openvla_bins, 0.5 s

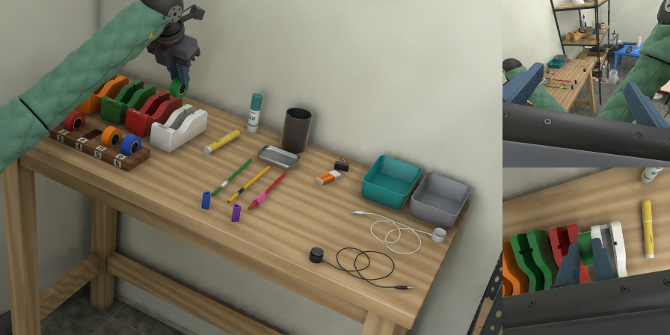R -163 -208 1532, 9 59 80, 86 36 -36, 18. L -566 -349 1000, 95 31 1, -23 74 -63, 110. Camera 777, 13 -84 -52

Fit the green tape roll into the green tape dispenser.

61 98 172 110 115 132 2 128 128 128 128 128 128 255
